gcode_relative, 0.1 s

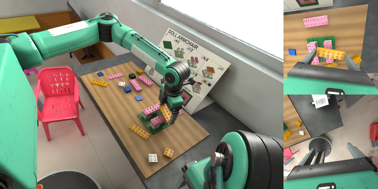R 443 -334 268, 0 0 -100, 0 -100 0, 110. L 614 29 95, 1 0 -100, -10 -100 0, 95. Base. Camera 288 -346 642, 34 64 -69, 92 -39 8

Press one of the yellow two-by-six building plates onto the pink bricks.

T2 G91 G1 X-6.6 Y10.8 Z-2.8 A-0.1 B0.2 C3.9 S85.0
